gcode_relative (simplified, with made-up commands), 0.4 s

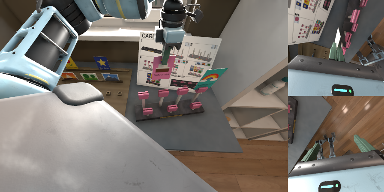R 375 -270 287, 1 1 -100, -1 -100 -1, 110. L 502 187 260, 0 0 -100, -73 -69 0, 0. Base. Head 38 54. Camera 190 45 483, 46 36 -81, 61 -79 0

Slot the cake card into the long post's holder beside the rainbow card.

T2 G91 G1 X13.0 Y-82.7 Z14.9 A0.0 B-0.1 C2.1 S0.0
